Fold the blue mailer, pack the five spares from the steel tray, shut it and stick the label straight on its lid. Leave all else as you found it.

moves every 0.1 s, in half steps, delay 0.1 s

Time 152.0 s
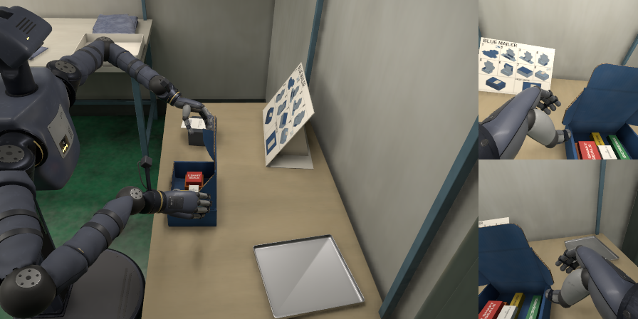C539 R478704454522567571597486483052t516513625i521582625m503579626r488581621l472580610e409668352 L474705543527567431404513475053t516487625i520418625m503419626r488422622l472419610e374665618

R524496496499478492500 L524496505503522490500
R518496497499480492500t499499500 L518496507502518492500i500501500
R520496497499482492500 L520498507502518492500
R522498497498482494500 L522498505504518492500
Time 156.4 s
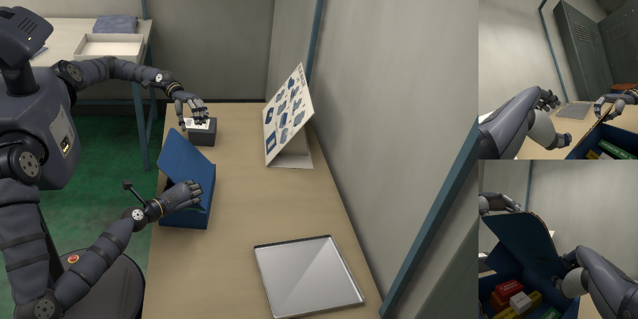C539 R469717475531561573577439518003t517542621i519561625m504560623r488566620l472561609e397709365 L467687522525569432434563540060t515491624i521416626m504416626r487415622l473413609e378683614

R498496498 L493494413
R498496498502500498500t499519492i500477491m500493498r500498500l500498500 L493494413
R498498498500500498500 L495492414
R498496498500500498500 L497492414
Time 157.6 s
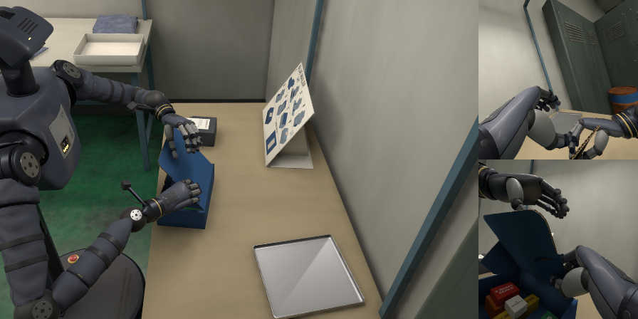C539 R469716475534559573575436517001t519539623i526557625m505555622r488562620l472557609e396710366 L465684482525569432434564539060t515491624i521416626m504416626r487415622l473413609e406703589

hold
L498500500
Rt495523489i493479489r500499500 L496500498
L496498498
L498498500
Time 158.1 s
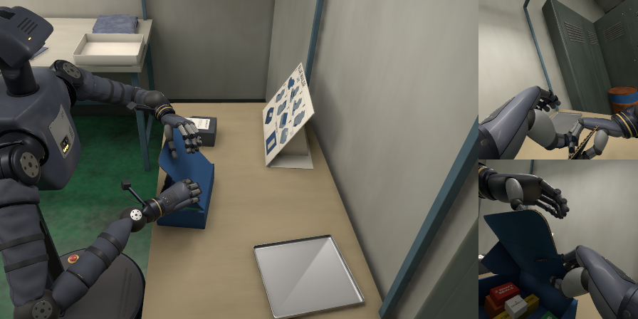C539 R469716475534559573575436517001t519539623i526557625m505555622r488561620l472557609e396710366 L465684481525569432434564539060t515491624i521416626m504416626r487415622l473413609e406703589

hold
hold
R496500500500498496500 L480504501500508500500
R494502500500498494500 L462508500500514502500
R492504501498498494500 L452510499500516502500
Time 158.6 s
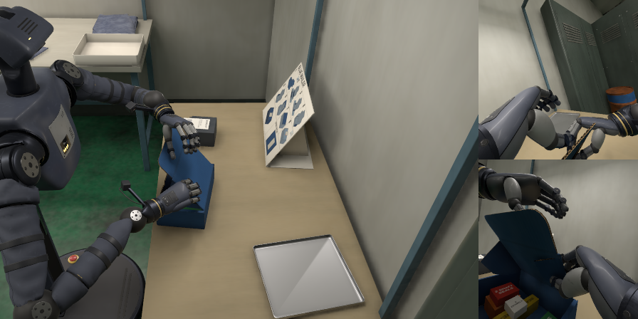C539 R469716475534559573574435517001t519539623i526557625m505555622r488561620l472557609e395710366 L462684481523569431435564542060t515491624i521416626m504416626r487415622l473413609e406703590

R492504501498498494500t494523490i494478489m500496498r500499500 L454514499498514502500
R492504499501500492500 L458522501498510498500
R494504500501500492500 L462530504496506496500
Rt497524489i499480490r500499500 L466538506492502499500
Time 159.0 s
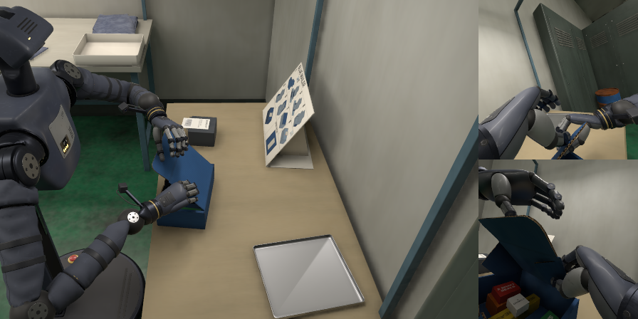C539 R467717475537557573571432518002t516539623i520556625m505555622r488560620l472557609e392713367 L453688481517568428439564547057t514488624i521416626m504416626r487415622l473413609e401701595

R500500498 L473542508488496503500
R502498498500500498500 L483548509490490507500t501506501
R502496496t499526488r500499500 L493550510493486510500
Rt500527487i497484492 L504550506497482512500t499509500
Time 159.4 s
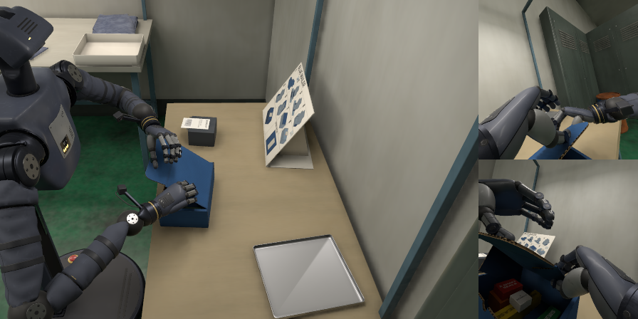C539 R467718476537557573570431518002t514537624i523553623m505555622r488559620l472557609e390715368 L448697483518563424436566539055t517485625i521416626m504416626r487415622l473413609e389707596

R502494496 L514550505501478512500t497510500
R502492498500500500500t503530486i497487493m500495497r500499500 L524546505507474514500t495511499
R502490498500500502500 L532544506511470517500t492512499
Rt506528488i498490495 L536540502519468513500t490512499
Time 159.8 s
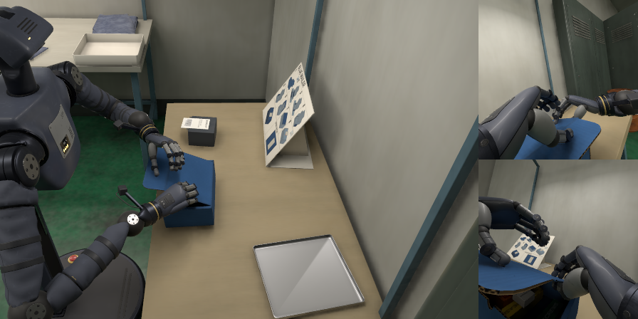C539 R468719475538557573570431518003t510535624i520550622m504556622r488559620l472557609e390715368 L451705484524565428424559529056t522487625i521416626m504416626r487415622l473413609e381718590

Rt509529488i501492497l501498499 L536536498523468509500t489511499
R494490500500498500500i501494498r500497499l501497499 L532530498524472505500t487510499
R492490499t511530487i501494497 L524526500520478503500t485506499
Rt511530487l500497499 L518518501t484501500
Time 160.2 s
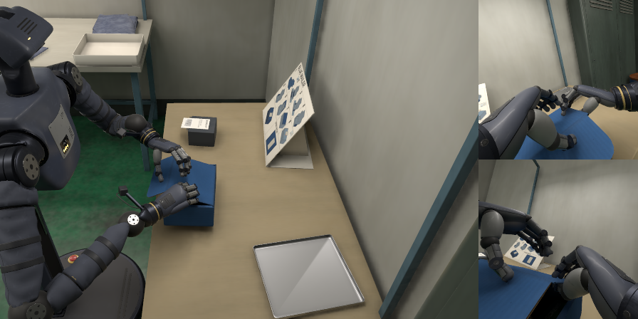C539 R468719475539557573569430518003t509534624i520549622m504556622r488560621l472558609e390715369 L457710484530576443415549520068t523498624i521416626m504416626r487415622l473413609e383727577

Rt512530487 Lt482497500
L508510504504498496500t481495499
Rt512531486l500498500 Lt482492499
Rt512531486 Lt485490499
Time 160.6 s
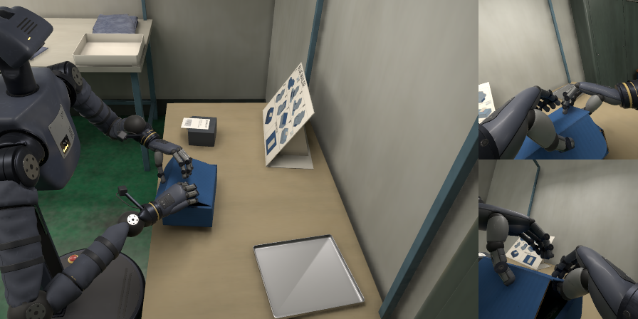C539 R468719475539557573569430518003t510535624i521550622m504556622r488559620l472556609e390715369 L458711484532578447414548519069t516499624i521416626m504416626r487415622l473413609e384728573

Rm500493497 Lt487490499
Rl500501500 Lt489490499
Rt512530486 Lt490491499
Ri499492496 Lt492492499
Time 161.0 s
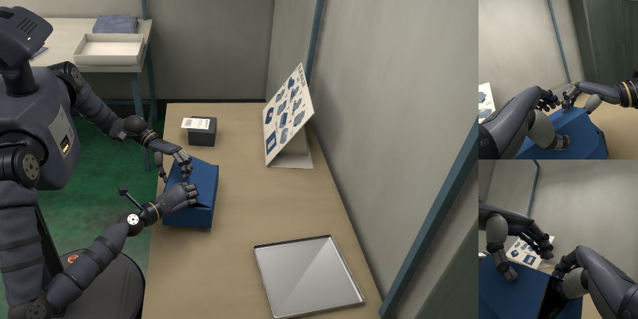C539 R468719475538557573569430518003t511535624i521551622m504556622r488558620l472556609e390715368 L457711484532578447414548519062t511493624i521416626m504416626r487415622l473413609e384728573

Rm501493496l501499500 Lt493493499
hold
Lt494495499
Rt512530486i500492497
R496492502 L508510501500496494500t495496500
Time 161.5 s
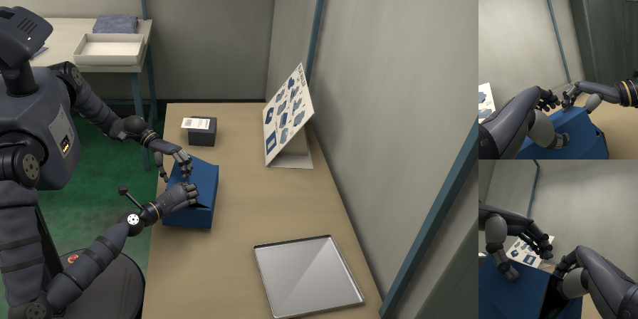C539 R468718475538557573569430518003t512536624i520551622m505556622r488558620l472556609e390715368 L457712484532578447414548519059t512490624i521416626m504416626r487415622l473413609e384728573

R498488500502498504500 L508522493501492488500
R500482500501498508500t513530486r500498499 L513526487501490486500t496496500
R504474502501498512500 L519514487500492494500
R506472502501498514500t507532484i499490495m499496499r500499500 L527502490500494500500t497493500
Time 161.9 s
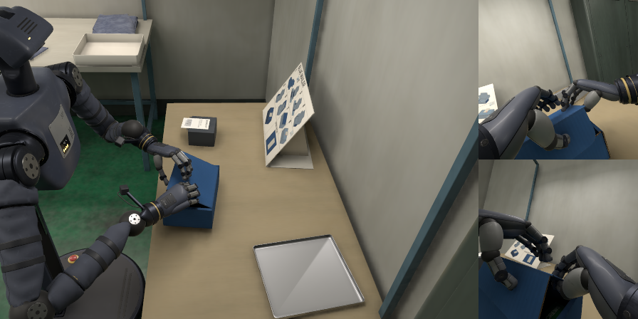C539 R469718475537558573571432518003t512536624i521551623m505556622r488558620l472556609e392713367 L458713483538577448416552516062t512492624i521416626m504416626r487415622l473413609e380731570

R504474504503498514500 L536500494500496502500t498492501
R498478504503498510500m499496499 L536504498500498502500t499491501
hold
Lt497486500
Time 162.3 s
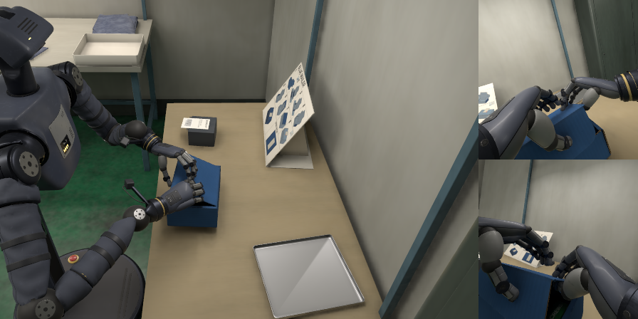C539 R472716474533561572576437518002t507536623i519550622m504557623r487560621l470559610e398708365 L462712482536578449414549514066t515497624i521416626m504416626r487415622l473413609e385731566

L512510499t496484500
Lt496483500
L516514497500496494500t495481500
R486488505 L523522491501490490500t495480500
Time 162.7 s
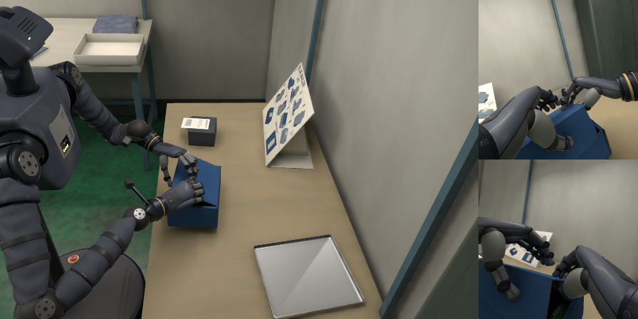C539 R472715474533561572576437518002t507536623i519550622m504557623r487560621l470559610e398708365 L463712482536578449414549514067t516498624i521416626m504416626r487415622l473413609e386731566

R484490507 L527530488501486486500t495479500
R477494509504496498500 L527538486501486482500t494477499
R471500510504496494500t514530486i501491496 L525542490501488478500t494475499
R465506512503496490500m501492497 L514546495502492476500t493472499
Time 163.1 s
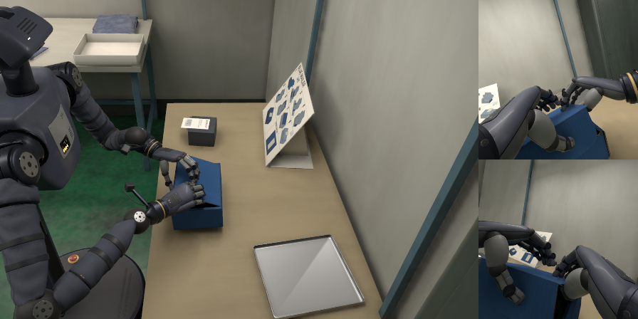C539 R472717473535559573574435517002t502538621i519552623m504560624r487563622l468560610e397709366 L465715480544576451417554509068t517499624i521416626m504416626r487415622l473413609e382733562

R461512514503498488500 L504544498501494476500t492472499e440512494
R459518517503498488500 L496538500501496476500t491471498e438512492
R465516518501496490500 L496530500501496478500t491470498i501501500e443512486
R471512516 L506522498t491471497
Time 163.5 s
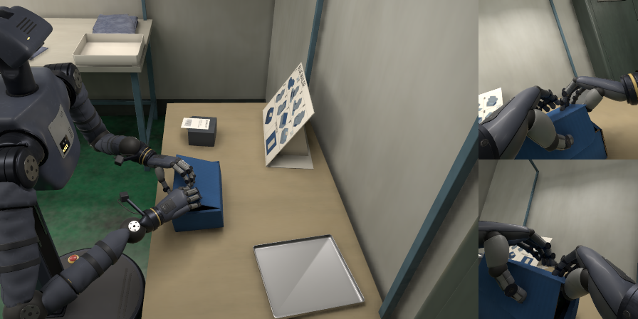C539 R469721473543553573565426516002t502540621i521553624m504561625r487563622l469559610e385718371 L461719479553571453423563509065t516495624i520414626m504416626r487415622l473413609e372735562

L516514497501496488500t493472497
hold
L524512501
R479502515 L520510503499498492500
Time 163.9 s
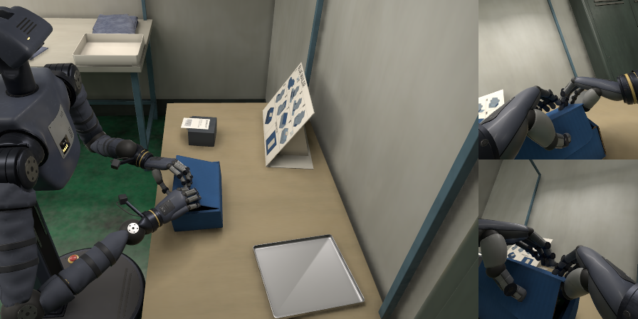C539 R469721473543553573564425516002t503541621i521555624m504562625r487564622l469559610e383721372 L460720479555569453425565509060t514491624i521416626m504416626r487415622l473413609e368736561

R483500513500496508500 L514506505498502494500
R489500511499496510500 L508502504500504496500
R494498508499498510500 L502498506500506496500t496476497
R498492504501498508500 L498496504500508496500t498478497
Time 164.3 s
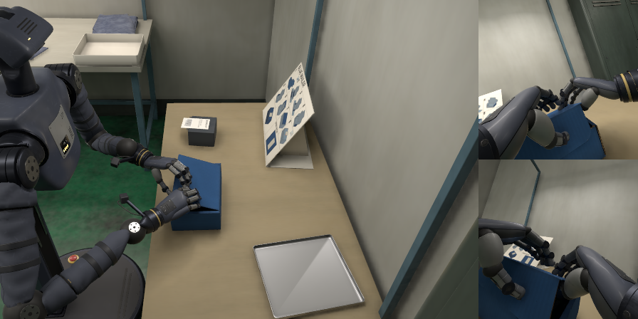C539 R470722473541554573566427517002t504540621i521555624m504560625r487562622l470557609e384719371 L458720479552570452424564511055t511486624i521416626m504416626r487415622l473413609e369735563

R500492500502498506500 L494494504500508496500t500482497
R504492498499498508500 L492488503498508498500t500488498
R506492498499498510500 L494482504498508502500t501495499
R510490501499498510500i498485493m500493497 L498476504500508506500t502502501
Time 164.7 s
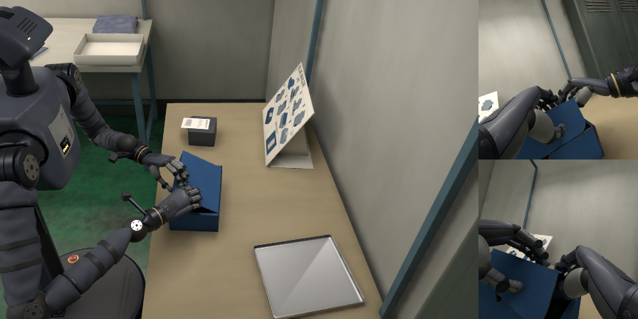C539 R471720473538555574569430517002t507540622i522556624m505559625r488560621l472555609e388717369 L456718480549570448425564516041t511471623i521416626m504415626r487415622l473413609e370733568

R512486501497498512500e546458477 L502468502499506508500t502506501
R512482501497500514500e552452475 L508464501499506510500t502510502
R514482499497500514500e545454481 L514464501499504510500t502512501
R514484499499500514500e541458485 L516466501499502510500t501512501
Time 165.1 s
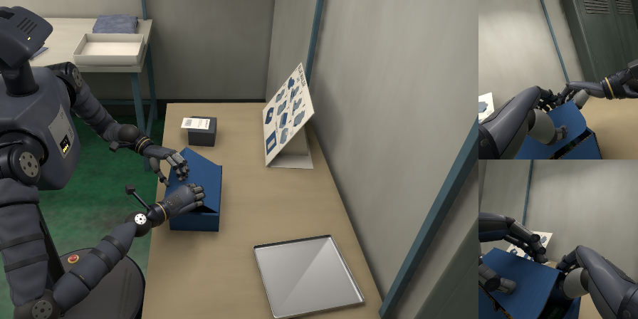C539 R473717473532560574576437517002t506540622i519556624m504558625r488559621l472555609e399707365 L456711480541573446421558519049t515480624i521416626m504415626r487415622l473413609e381729572

R514482499499500514500t510527487i501484493r500499500e539460488 L518464499499502510500t500511500
R510486499497500512500 L516470499499502508500t500509500
R506490500 L510484501t499507500
Rt508527487m500496498r500497499 L502496502500500502500t499505500
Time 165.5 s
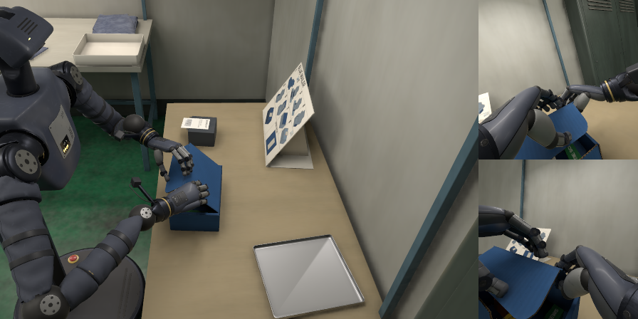C539 R476715473527562573581444518002t508540622i523556624m504558624r488558621l472555609e404702363 L459705480536575445418554520060t516490625i521416626m504415626r487415622l473413609e390727571

hold
hold
L512508503502498504500
L524516507501494508500t498501499
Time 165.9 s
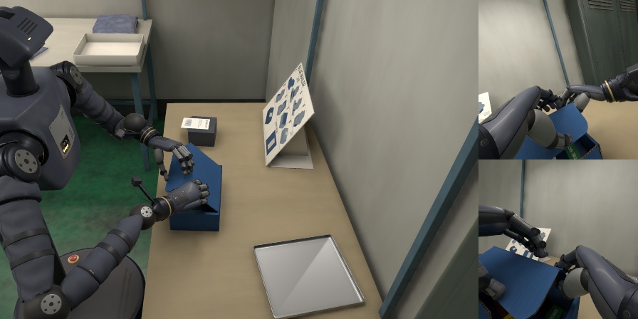C539 R476715473527563573581444518002t507540622i523556624m504558624r487557621l472555609e405701363 L459705480536576445418553520062t516493625i521416626m504415626r487415622l473413609e390727571

L530520508501486508500t497500499
L528522506502484506500t497498500
Rt507527486 L528522502502488502500t497496500
L528520502t496495500
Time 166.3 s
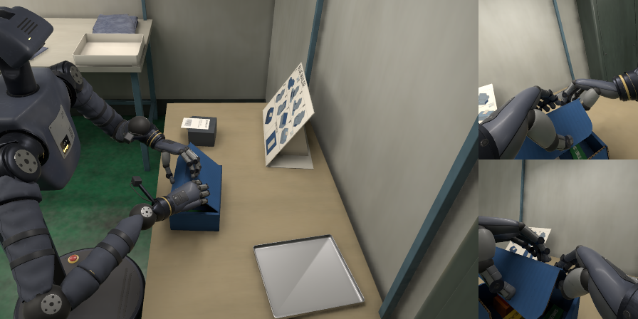C539 R476715473527563573581444518002t507540622i523556624m504558624r487557621l472555609e405701363 L465709482536579449413548513065t516496624i521416626m504415626r487415622l473413609e392728568

L520512501t496494500
Lt496493500
Rt506527487
Lt496494500
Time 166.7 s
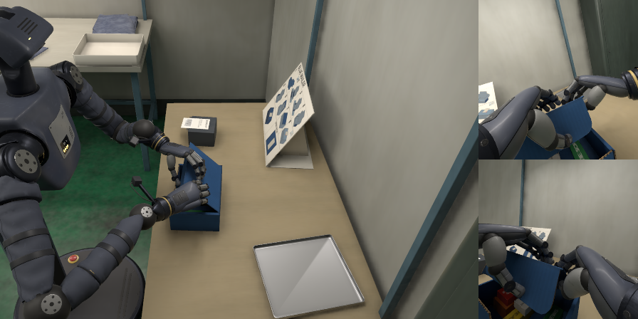C539 R476715473528562573581444518002t507540622i523556625m504558624r487557621l472555609e405701363 L469711482536579450413548512062t516493624i521416626m504415626r487415622l473413609e392728567

Lt496494500
Lt496494500
hold
hold
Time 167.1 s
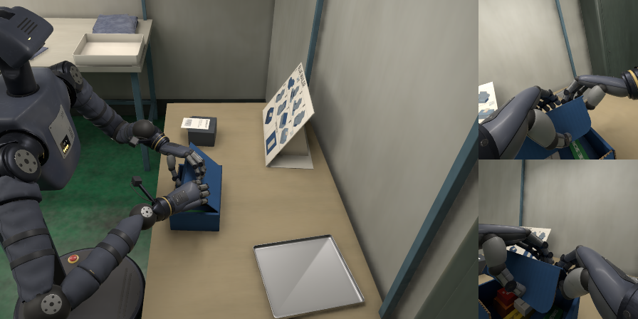C539 R476714473528562573581444517002t507540622i523556625m504558624r487557621l472555609e405701363 L469712482536579450413548512060t515491624i521416626m504415626r487415622l473413609e392728567

Rt505526487i497483492
L500500500
R492504499500498496500 L494510500500500494500
R486512499499498488500 L488522501501500488500
R482518499499500484500 L486528501501500484500t497496500e453510513
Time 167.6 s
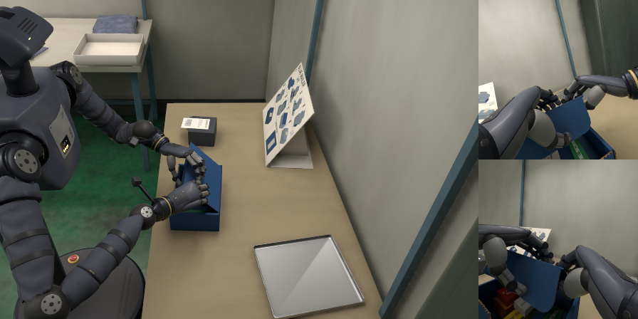C539 R476715473528562573580443518002t506540621i521557624m504558624r487557621l472555609e404702363 L469712482537578450414549512059t515490624i521416626m504415626r487415622l473413609e391729567

R480522499499500482500 L486530501499500482500e449510511
R482524499499500482500 L484532501499500482500
R482528501499500480500t505528487i498481492m500493499r501497499l500499500 L482530501499500480500t496498500
R484528501499498480500 L478522501501500480500
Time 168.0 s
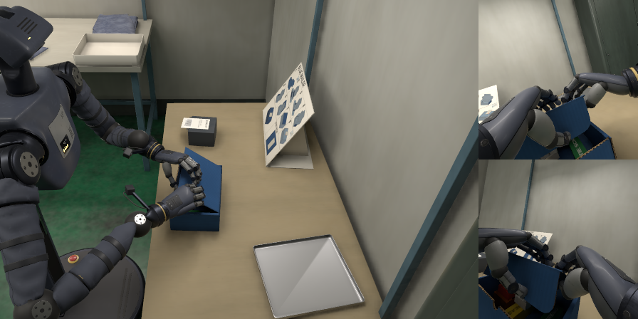C539 R472719473536558573572433517002t506540621i521556624m504558624r487558621l472555609e395711366 L466718482546573450420558511058t515489625i521416626m504415626r487415622l473413609e380731568

R486530499499500484500 L474514500501500482500
R492526498499500490500 L482504499t498498499
R496518498
L500498500500502498500
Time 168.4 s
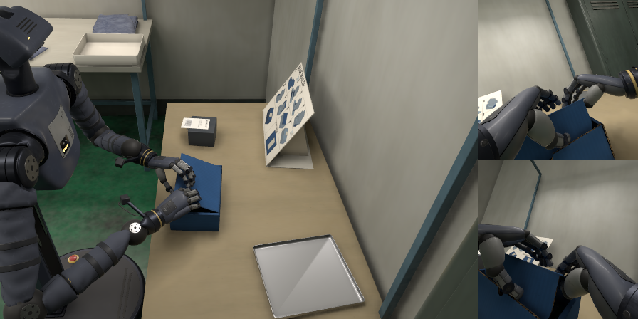C539 R470722473543552574563424517002t503540622i517555624m504558626r488559621l472555609e384720373 L461722482554568451427567512061t513491624i521416626m504415626r487415622l473413609e369734567

L502498500t500496500
Lt501495500
R500500500500500500500
hold
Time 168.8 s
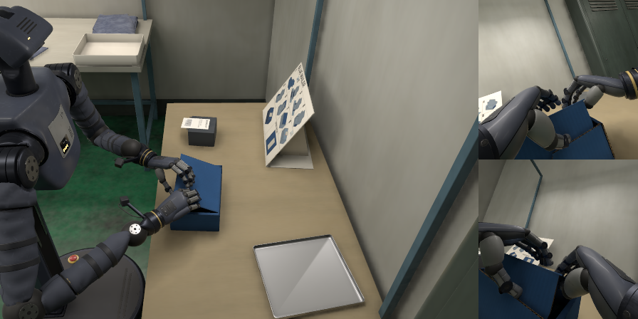C539 R470723473543552574562424517002t504540622i517555624m504558626r488559621l472555609e383721373 L461722482554568451427567512062t513492624i521416626m504415626r487415622l473413609e369733568

Lt501495500
Lt501495500
R500500500500500500500t507529486i503481492m501493497r500497499l499499500
hold
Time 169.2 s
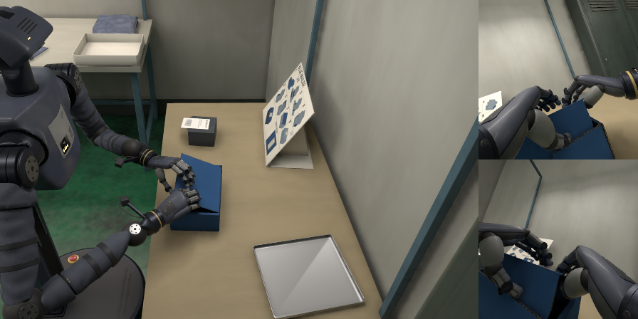C539 R470722473543551574562423517002t503540622i517555624m504558626r488558621l472555609e382721374 L461722482554568451427567512061t514491624i521416626m504415626r487415622l473413609e370733568

hold
Lt501495501
hold
Rt503517493i502489495m500497498r500499500 L498498502498500500500
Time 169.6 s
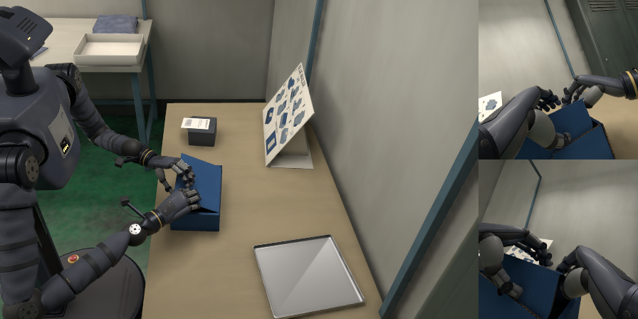C539 R470722473544551574562423516002t503539622i517555625m504558626r487558621l471554609e382722374 L461722482554568451427567512060t514490624i521416626m504415626r487415622l473413609e370733568

Rt500502500i500499500m500499500r500499500 L489498511t501496500
Rt500499500i499501500m500501500r500501500l500502500 L481500519498500502500
Rt500498500i499502500m500503500r500503500l500503500 L479500523
Rt500497500i499503500m500504500r500504500l500505500 L483498517500500502500t500502500
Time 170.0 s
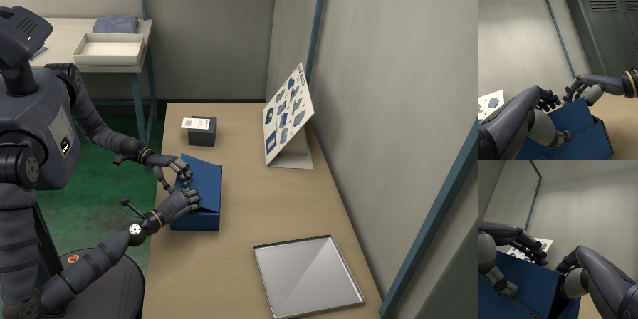C539 R470722473544551574562423517006t503537623i517557625m504559626r487559621l471555609e382722374 L458722485554568450427567512056t516487625i521416626m504415626r487415622l473413609e367733570

Rt503494500i500507500m500507500r500507500l500509500 L492500507500500502500t500504500
R501500490498500502500t509488501i502514500m500509500r500510500l500512500 L498500502
R500504470498500504500t512488501r500507500l501512500
R499502452498500504500t513490501i503506501l501508500 L498504500
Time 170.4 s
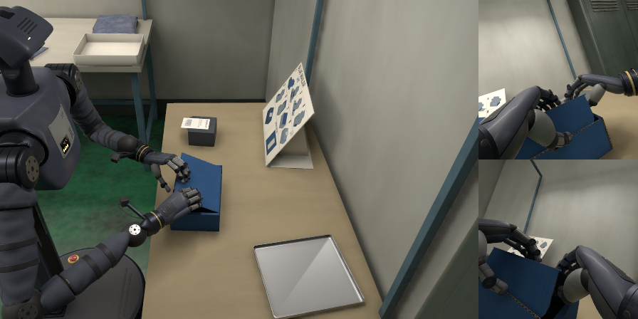C539 R470723472543553573563424518027t508526623i518568625m504568626r487569621l471567609e382721373 L457721486553568450426566512059t515490625i521416626m504415626r487415622l473413609e365732572

R499496446t508496500i502500500l501504500 L496506500
R500486442496498500500t501502500 L496510502500502502500
R500474438492494499500 L494516502500506506500
R502464438486488501500 L492526503497510510500m500502499r500502500
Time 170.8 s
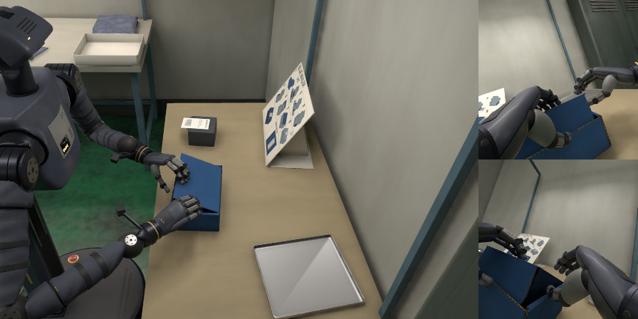C539 R470721460542555573563425520033t517521624i521570625m504570626r487570621l472572609e379714365 L456723487552569449426566512060t515490625i521416626m504414626r487414622l473413609e364731573

R504462444480482503500 L492536503495516512500m500503499
R505464454476480502500 L492542505495516512500
R504472468476480500500 L494540506497512512500r500502500
R501480478478482501500 L496534504498508508500m500500501
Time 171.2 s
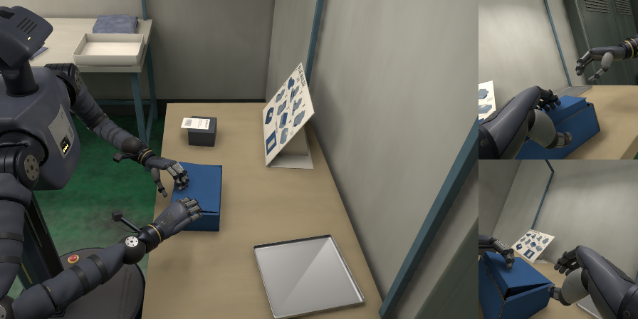C539 R470714449532566568560431539032t516523624i521570625m504570626r487570621l472572609e385692351 L454730487541571443422560518059t515490625i521416626m504417625r487414622l473413609e365727580

R501488484482486501500 L498528502m500499501
R503494490488490501500 L498520500500502502500r500503500
R500498496494494502500
L500512498r500506500
